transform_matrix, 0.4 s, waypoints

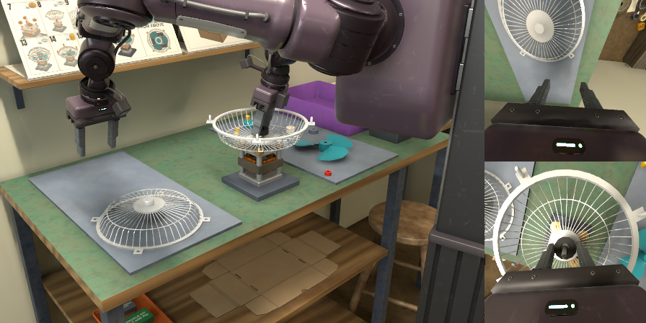R 430 -113 160, 26 4 -96, 14 -99 -1, 43. L 609 259 197, 29 -7 -96, 23 97 0, 60. Base. Camera -218 866 589, 54 -74 -41, -81 -58 -1
right matrix: 0.955 0.138 0.262 0.430 0.131 -0.990 0.043 -0.113 0.265 -0.007 -0.964 0.160; gripper: 0.043
left matrix: -0.930 0.231 0.287 0.609 0.221 0.973 -0.067 0.259 -0.294 0.001 -0.956 0.197; gripper: 0.060
base: 0.000 0.000 0.000

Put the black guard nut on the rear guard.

right matrix: 0.957 0.139 0.255 0.428 0.133 -0.990 0.041 -0.115 0.258 -0.006 -0.966 0.156; gripper: 0.033
left matrix: -0.930 0.231 0.286 0.609 0.221 0.973 -0.066 0.259 -0.294 0.002 -0.956 0.197
